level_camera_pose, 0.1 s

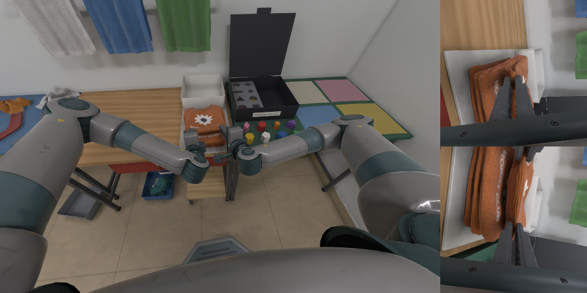R 9 498 485, -31 36 88, -5 -93 36, 7. L -126 498 464, -20 37 91, -6 -93 36, 8. Base. Camera 611, 0 79 61, 100 0 0
R502625371469536588495407536007 L468624366480537591494407536008 B500500500

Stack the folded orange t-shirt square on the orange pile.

R503627370469534589495406534007 L469627365480535591495406535006
